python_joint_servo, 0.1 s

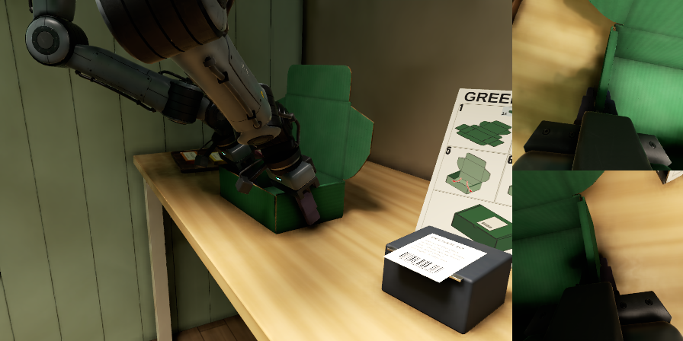R joints 7 23 -56 81 5 -50 52, 417 -115 24, 44 3 -90, 7 -100 0, 13. L joints -10 0 -28 79 32 -45 3, 400 132 23, 44 11 -89, 10 -99 -8, 17. Torso joints 631. Base. Camera 11 -723 322, 41 87 -28, 90 -43 0
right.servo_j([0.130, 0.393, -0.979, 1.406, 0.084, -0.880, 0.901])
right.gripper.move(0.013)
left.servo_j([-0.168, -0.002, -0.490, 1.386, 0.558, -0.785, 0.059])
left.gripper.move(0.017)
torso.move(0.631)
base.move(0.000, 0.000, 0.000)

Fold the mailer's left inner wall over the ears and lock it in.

right.servo_j([0.130, 0.402, -1.004, 1.413, 0.129, -0.862, 0.895])
right.gripper.move(0.006)
left.servo_j([-0.150, -0.012, -0.504, 1.313, 0.578, -0.724, 0.075])
left.gripper.move(0.014)
torso.move(0.629)
